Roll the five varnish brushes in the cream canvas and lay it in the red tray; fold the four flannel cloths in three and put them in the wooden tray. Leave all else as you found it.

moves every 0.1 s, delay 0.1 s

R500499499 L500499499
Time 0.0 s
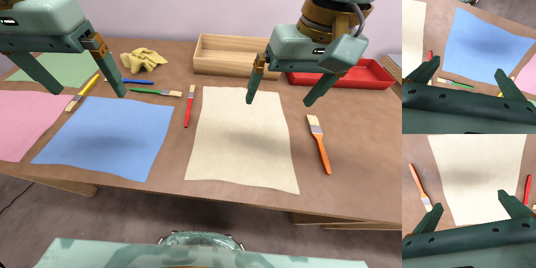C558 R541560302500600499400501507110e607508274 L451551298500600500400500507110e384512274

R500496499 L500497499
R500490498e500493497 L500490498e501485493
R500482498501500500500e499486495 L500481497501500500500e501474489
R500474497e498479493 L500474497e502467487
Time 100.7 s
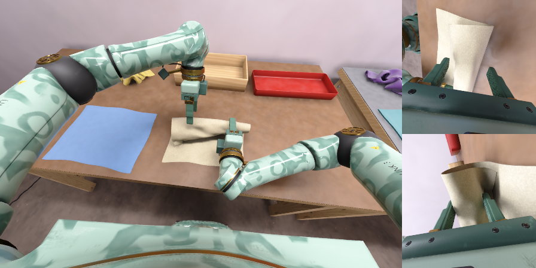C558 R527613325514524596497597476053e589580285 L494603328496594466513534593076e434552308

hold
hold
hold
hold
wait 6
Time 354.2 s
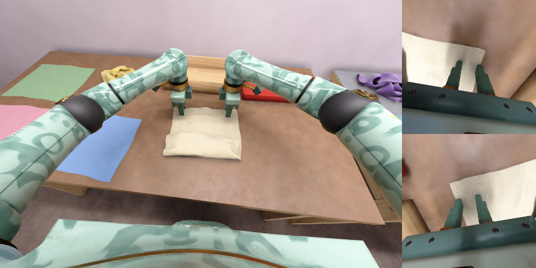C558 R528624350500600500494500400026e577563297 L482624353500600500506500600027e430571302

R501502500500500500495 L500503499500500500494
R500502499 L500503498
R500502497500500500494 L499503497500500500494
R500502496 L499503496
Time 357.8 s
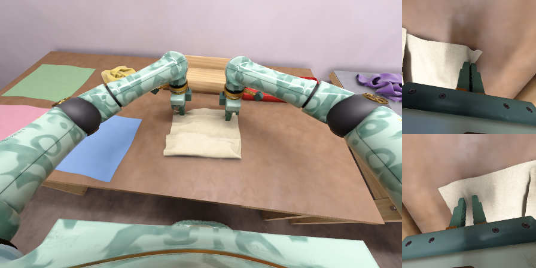C558 R528624345500600501494501400014e582564296 L482624351500600501506499600003e427572302

hold
hold
R500503501
R500503501500501499497
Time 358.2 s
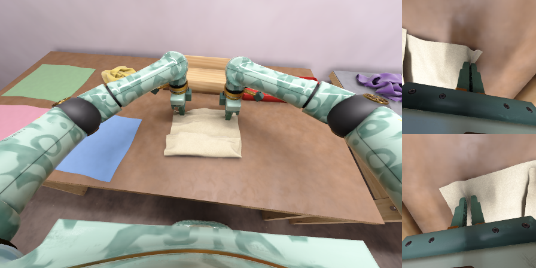C558 R528624345500600502494502400010e582564295 L482624351500600501506499600003e427572302

hold
R501502501500500500504
hold
R501503501500500500497
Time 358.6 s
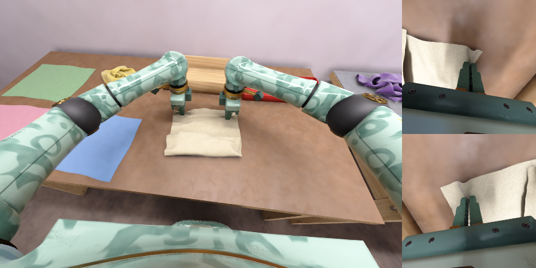C558 R528624345500600502494502400006e581564296 L482624351500600501506499600003e427572302

hold
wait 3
R501502501500500500504
hold
hold
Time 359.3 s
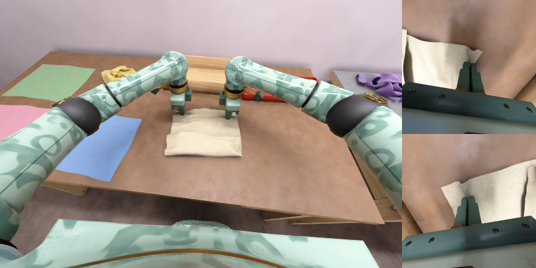C558 R528624345500600501494501400002e581564296 L482624351500600501506499600003e427572302

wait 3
R501499500500500499512
R501496501500500499522
R500491504
R500488507500501500504
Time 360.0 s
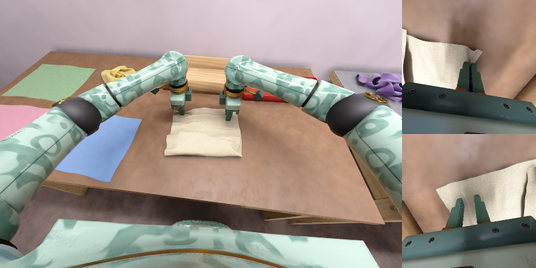C558 R528624345500600501494501400024e581564296 L482624350500600500506500600002e427572302

R500491511
R501496514
hold
R500500504
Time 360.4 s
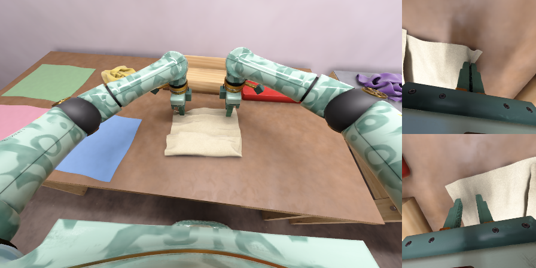C558 R528621350500600501493501400028e578562297 L482624350500600500506500600002e427572302

hold
R500500500
hold
R501505502
R500510505
